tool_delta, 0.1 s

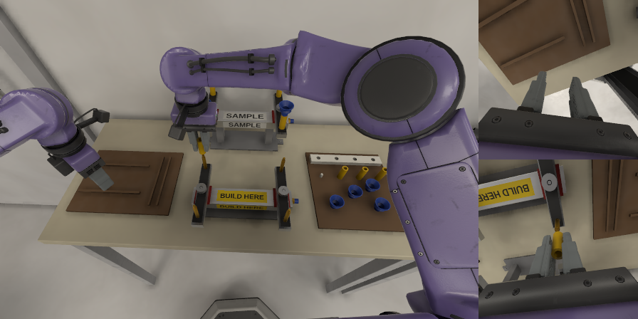R -99 440 386, 0 100 0, -100 0 4, 17. L -338 461 295, 0 100 0, 80 0 -60, 38. Base. Camera 1463, 0 79 61, 100 0 0

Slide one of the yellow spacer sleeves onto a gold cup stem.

R505499504500500500483 L500500500 B500500500
